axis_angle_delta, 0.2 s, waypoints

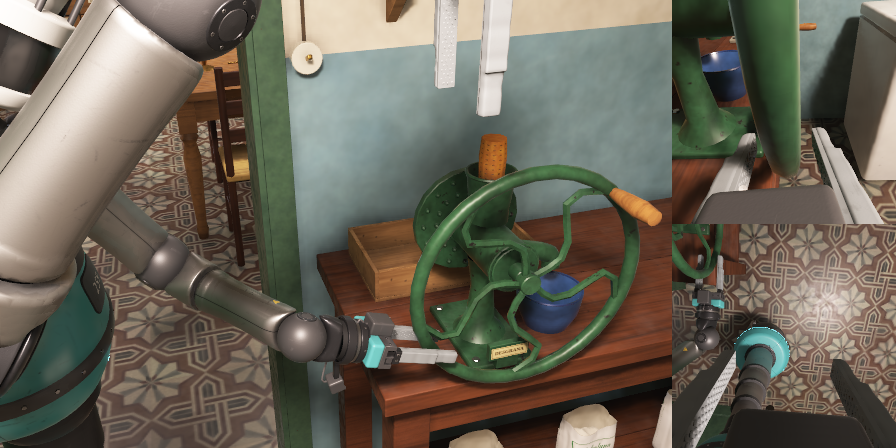R 441 -108 584, 0 0 -100, 0 -100 0, 80. L 531 116 110, 95 5 -32, 6 -100 2, 46. Camera 195 -621 743, 21 86 -46, 97 -25 -3

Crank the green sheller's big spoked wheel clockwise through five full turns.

right position: 0.0 0.0 0.0
left position: 2.0 0.0 -3.0; rotation: -0.15 -0.99 0.00 2.7; gripper: 3.6
